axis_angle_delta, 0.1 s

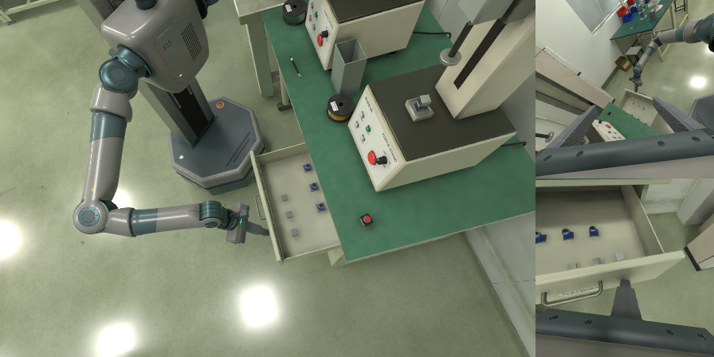R 650 -379 646, 52 23 -82, 42 -91 1, 0. L 493 129 1243, 25 -79 -57, -91 1 -41, 128. Camera 879 -504 1721, -28 27 -92, 85 51 -11

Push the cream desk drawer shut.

right position: 4.4 4.4 0.0; rotation: 0.59 -0.81 0.05 1.6
left position: 0.0 0.0 0.0; rotation: -0.73 -0.47 -0.49 0.1
